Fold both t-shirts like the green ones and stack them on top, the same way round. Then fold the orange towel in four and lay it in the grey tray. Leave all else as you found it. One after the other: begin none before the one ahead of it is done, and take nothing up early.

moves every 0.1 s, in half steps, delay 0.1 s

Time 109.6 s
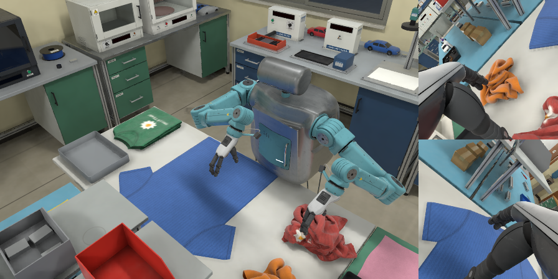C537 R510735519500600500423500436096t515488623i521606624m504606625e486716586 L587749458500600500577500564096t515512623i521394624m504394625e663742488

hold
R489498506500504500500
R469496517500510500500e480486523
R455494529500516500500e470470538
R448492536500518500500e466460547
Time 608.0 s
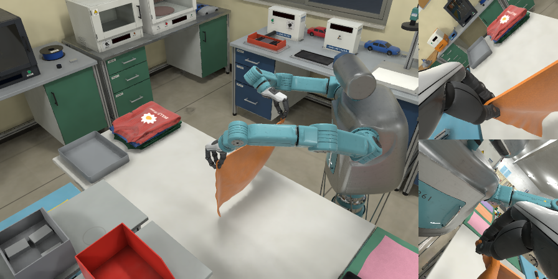C537 R577716583524594475566466433000t517540625i520554625m505552625e589712654 L501716502500600500579500438000t514463625i521452625m504453625e589674482

hold
hold
hold
hold
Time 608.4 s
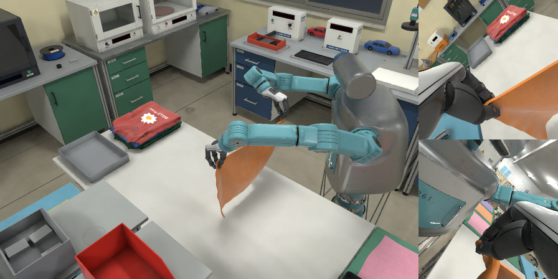C537 R577716583524594475566466433000t517540625i520554625m505552625e589712654 L501716502500600500579500438000t514463625i521452625m504453625e589674482

hold
hold
hold
hold
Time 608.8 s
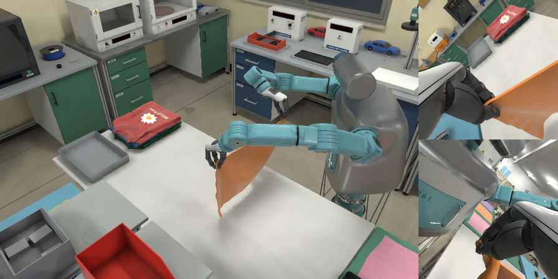C537 R577716583524594475566466433000t517540625i520554625m505552625e589712654 L501716502500600500579500438000t514463625i521452625m504453625e589674482

hold
hold
hold
hold
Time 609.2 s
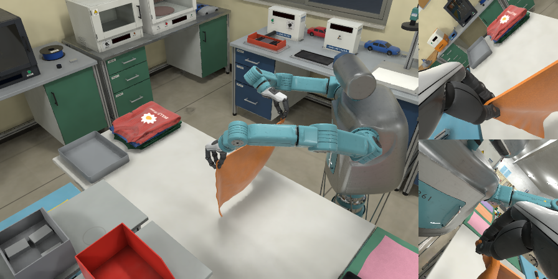C537 R577716583524594475566466433000t517540625i520554625m505552625e589712654 L501716502500600500579500438000t514463625i521452625m504453625e589674482

hold
hold
hold
hold
hold
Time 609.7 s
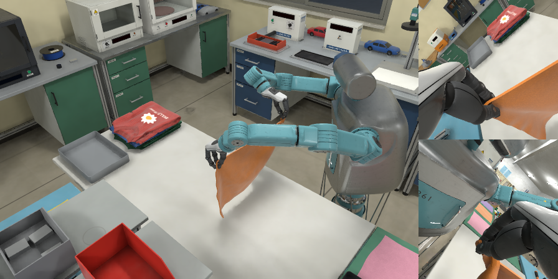C537 R577716583524594475566466433000t517540625i520554625m505552625e589712654 L501716502500600500579500438000t514463625i521452625m504453625e589674482

hold
hold
hold
hold
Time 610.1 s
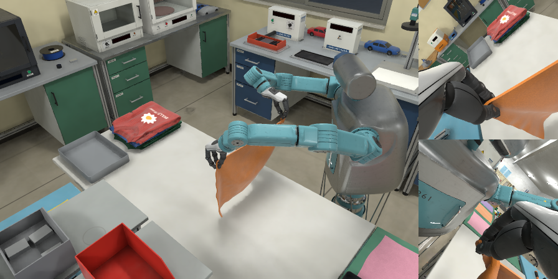C537 R577716583524594475566466433000t517540625i520554625m505552625e589712654 L501716502500600500579500438000t514463625i521452625m504453625e589674482

hold
hold
hold
hold
hold
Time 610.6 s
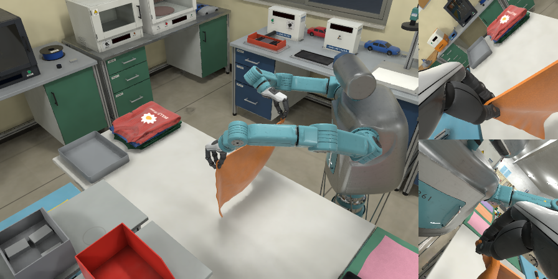C537 R577716583524594475566466433000t517540625i520554625m505552625e589712654 L501716502500600500579500438000t514463625i521452625m504453625e589674482

hold
hold
hold
hold
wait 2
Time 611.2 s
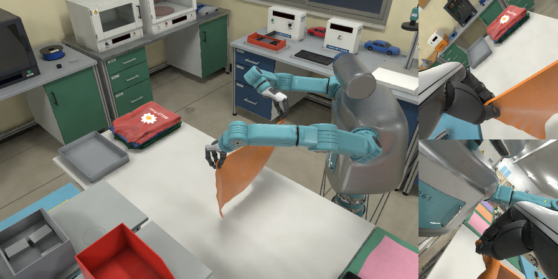C537 R577716583524594475566466433000t517540625i520554625m505552625e589712654 L501716502500600500579500438000t514463625i521452625m504453625e589674482

hold
hold
hold
hold
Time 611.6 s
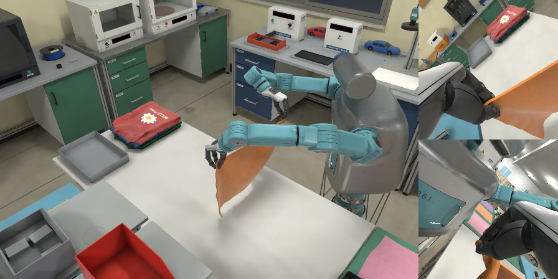C537 R577716583524594475566466433000t517540625i520554625m505552625e589712654 L501716502500600500579500438000t514463625i521452625m504453625e589674482

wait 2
R502498500507506505500 L502500502
R502498498514512512500 L504500503
R502498498518518515500 L506500503e504502490
R504500499520522513500 L503500505e502506490
